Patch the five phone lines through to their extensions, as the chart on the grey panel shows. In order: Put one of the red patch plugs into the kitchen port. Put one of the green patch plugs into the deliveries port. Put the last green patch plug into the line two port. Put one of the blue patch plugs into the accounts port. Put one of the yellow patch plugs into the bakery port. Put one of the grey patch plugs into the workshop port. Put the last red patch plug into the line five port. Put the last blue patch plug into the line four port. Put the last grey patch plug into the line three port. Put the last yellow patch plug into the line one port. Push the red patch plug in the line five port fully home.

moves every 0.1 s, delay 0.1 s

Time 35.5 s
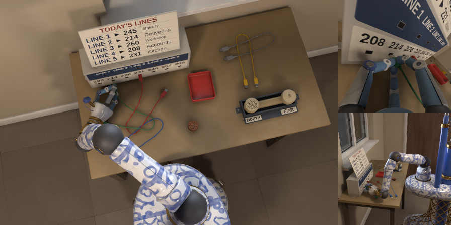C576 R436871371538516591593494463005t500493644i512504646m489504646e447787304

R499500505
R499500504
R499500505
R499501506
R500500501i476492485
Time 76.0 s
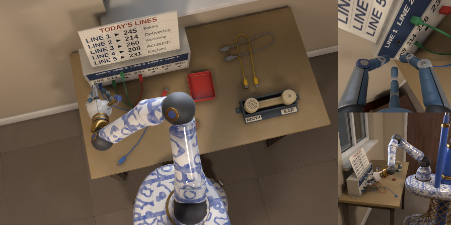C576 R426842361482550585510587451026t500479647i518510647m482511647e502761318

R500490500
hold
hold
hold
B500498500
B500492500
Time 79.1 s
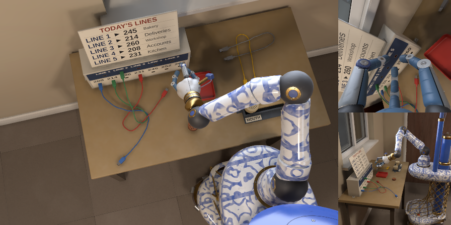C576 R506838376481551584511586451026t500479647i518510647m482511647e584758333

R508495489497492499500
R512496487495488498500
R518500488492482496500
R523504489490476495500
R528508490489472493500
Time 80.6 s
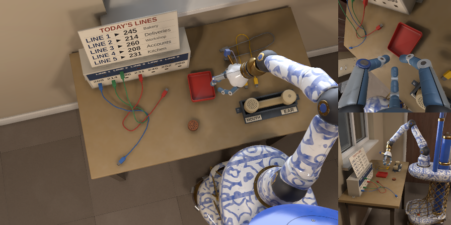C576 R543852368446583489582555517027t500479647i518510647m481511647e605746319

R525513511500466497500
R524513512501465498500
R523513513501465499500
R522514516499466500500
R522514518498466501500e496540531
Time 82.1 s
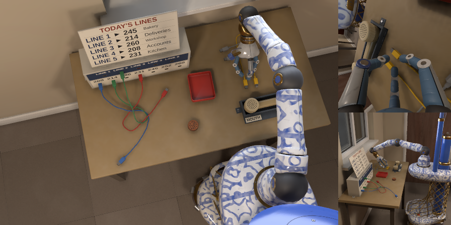C576 R574873385509575435490566575027t500479647i518510647m481511647e591797352

hold
hold
R500501499
R500501497
R500501496500501500500
R500502495
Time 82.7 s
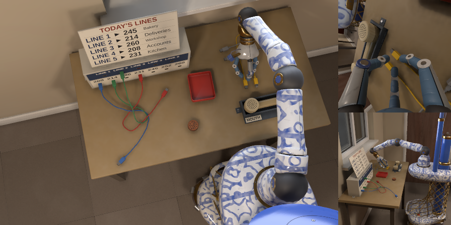C576 R573873384509575435490566575027t500479647i518510647m481511647e592796352

R500503495
R499502496
R499501496500501500500
R500502495
R500502495
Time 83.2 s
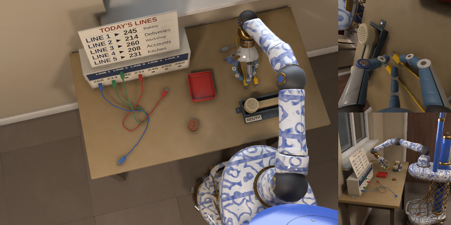C576 R573875381508575435491566575027t500479647i518510647m481511647e593794351

R500502496
R500502497
R500503498
R500504499
R500504499
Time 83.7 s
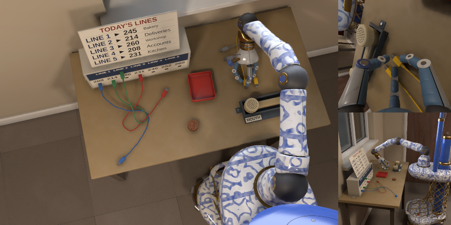C576 R573876379508575435491566575027t500479647i518510647m481511647e594794351

R500503498
R500503498
R500504499
R500504500
R500499500
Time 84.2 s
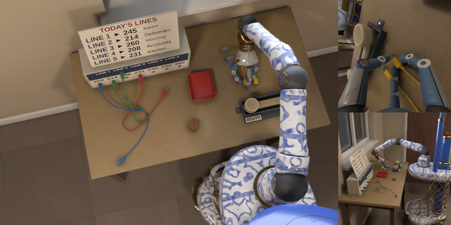C576 R573878379508575435491566575026t500479647i518509646m481509646e594794351

hold
Ri500502500
Ri500501500
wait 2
R500501500500501500500t500503500i498499500m502499500
R500501501t500506500i496497500m504498500
R500501501
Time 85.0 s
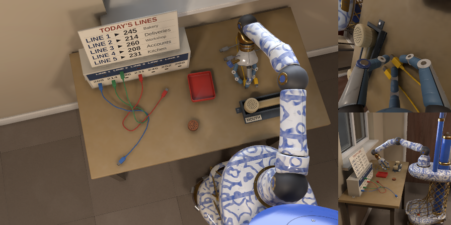C576 R573878379508575435491566575024t500480647i517510646m482510646e594794351

R500502500t500506500i496498500m504498500
Rt500506500i495498500m504498500
R500502500t500506500i500501500m500501500
Rt500506500
hold
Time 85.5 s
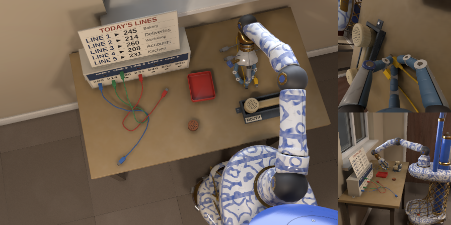C576 R573879379508575435492566575012t500489647i514506647m485506646e594795352

Rt500506496i490496496m509497496
Rm509496497
Rt500504497i491496497
Rt500505497i491497496m509497496
Rt500506497i490497495m510497495
Ri489496495m511496495
Rt500507496i488496494m512496494
R501498500t500508496i487495494m513495494
R500495501500501500500t500509496i486495493m514495493
R499489503500503500500i484494492m516494492
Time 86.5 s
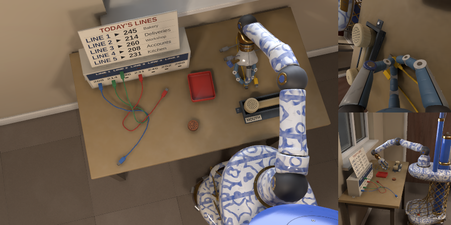C576 R573878379508575435492566575007t500494644i513505646m487506646e594794351

R499482504500504500500i483493490m517493491
R497478504500506500500t500506497i481493490m518493490
R493477504500510500500t500507496i480493488m519493489
R487477502499514500500i479492488m521492488
R481479500499519501500t500508495i478492487m522492487
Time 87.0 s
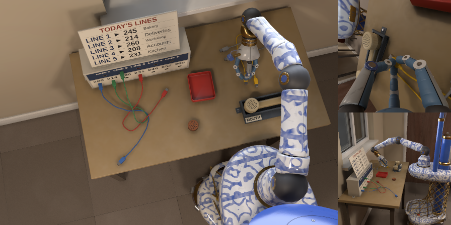C576 R570868381499575434502566575006t500495644i512505646m487506646e595790350

R477481498500523501500t500509495i477492486m523491486
R473484496500526500500i476491485
R470486495499529501500m524491485
R469488494499530501500m524492485
R470490494499530501500i476492484e516474486
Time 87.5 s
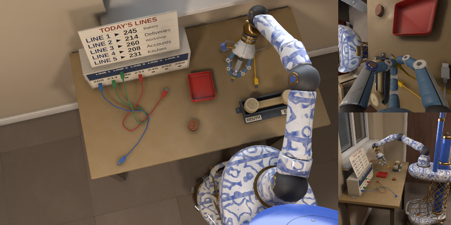C576 R555858380468575442536567565005t500496644i512505646m487505646e600778345

R470493494500529501500
R471496494500529502500t500507496
R471498494500530502500
R471499494500530501500i476493485m525492485
R470499493500530501500
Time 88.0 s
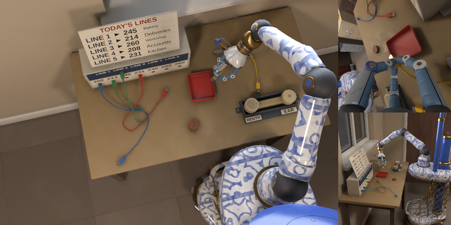C576 R537856378441573467564568536005t500496644i512505646m487506646e605764336

R470498493500530501500
R471498493500530501500i476494485m525493485
R470497493501530501500
R470497493501529501500t500506497i475494485
R470497493501529501500
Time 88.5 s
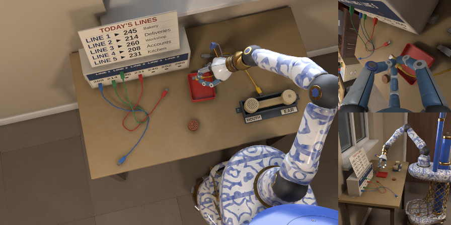C576 R520854376431572504572569495005t500496644i512505646m487506646e603753327

R469497494501530501500
R469500493501529501500t500505497m525493485e508516513
R470503493500528501500e502526523
R469505494501528501500
R468511494501528501500
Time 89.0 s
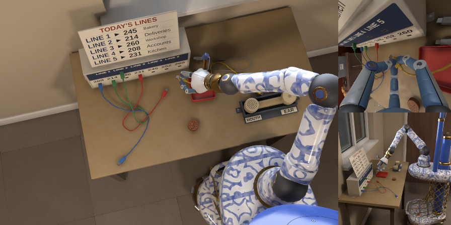C576 R504855374443572540559570458005t500496644i512505646m487506646e601761335

R467515494501527501500t500504498
R468517495501527501500i474494484
R470517496501526500500
R472517499501524500500m525494484
R476516502501520500500
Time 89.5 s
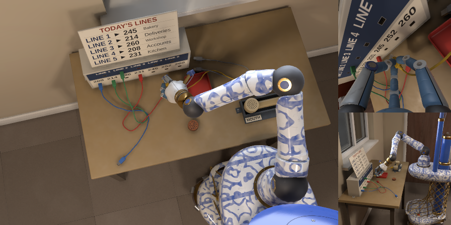C576 R488863373469571563531570436005t500495644i512505646m487506646e573776343

R481513505501516500500t500503498m526494484
R487509507501512500500
R493506507501508500500t500503499
R497503505501504500500
Rt500503499
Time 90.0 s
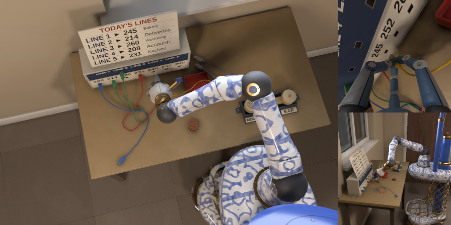C576 R481869376485570570515571431005t500495644i512505646m487506646e560784343

hold
Ri473495484
Rt500502499i473495483
R499500501501500500500
R498501503502500500500
R497501504503500501500
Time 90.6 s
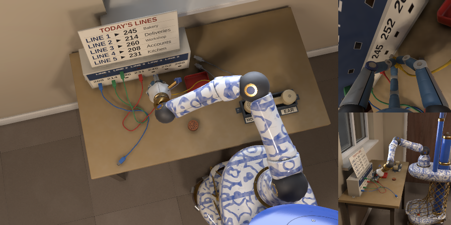C576 R480870377485569571514572432005t500495644i512506646m487506646e559784343

R497501504504500501500
R498501503504501501500
R498501503504501501500
R499500504503500501500
R499499505m527494483
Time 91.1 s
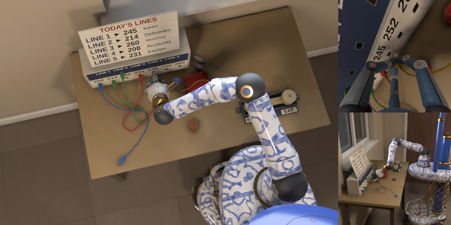C576 R479870380485564576513577438005t500495644i512506646m487506646e557786342

R499500506
R499500505
R499500504
R499500506
R499500506
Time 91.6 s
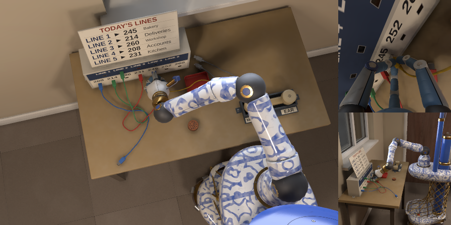C576 R479870382484564576513577438005t500496644i512506646m488507646e557786342

R499500507
R499500506
R500500500
hold
hold
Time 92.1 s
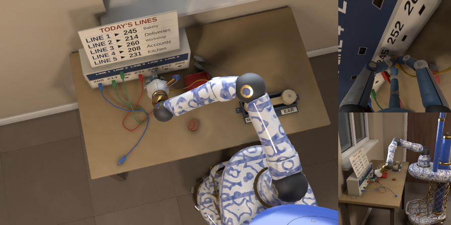C576 R479870382485564576512577438006t500496644i512506646m488507646e557786342

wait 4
R500501502
R500501503
R500500504
R499500504
R499501505
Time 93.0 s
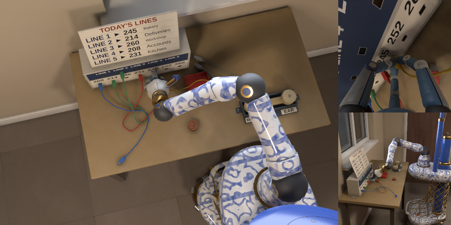C576 R478870383484564575513577437005t500496644i512507646m488507646e557786342

R499501506
R499501507m526493484
R500501501500500500500
hold
hold
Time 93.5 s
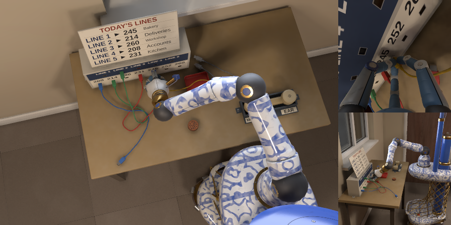C576 R478870383484564575513577437006t500496644i512507646m488507646e557786342

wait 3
R500501501i477490486m523491486
R501501500i488497495m511497495
R501500499502500500500t500500499i500501500m500501500
R501500498503500501500t500499500i501502500m499501500
R501500493506500501500t500498500i501502500m499502500
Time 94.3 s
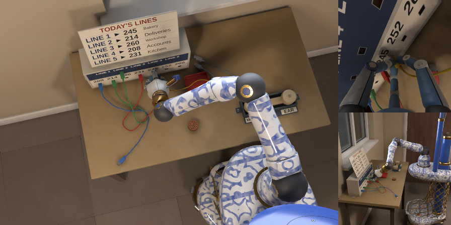C576 R479870382484562577513578439008t500495644i513506646m486507646e557786342

R502501489509500502500t500499501i494498498m505498498
R502500488509500502500t500508496i483491491m517491491
R503500489508500502500t500516490i473486482m526486482
R501500494505500501500i479488484m521489485
Rt500514491i481489486m518490487
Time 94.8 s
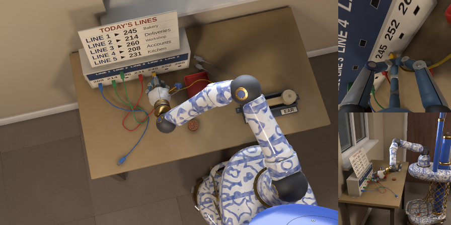C576 R480870377482550585510586451000t500496643i507504644m492504643e553788341

Rt500495503i505503503m494504503
Rt500498503
Rt500499503
Rt500502502m497502502
Rt500504501m498501501
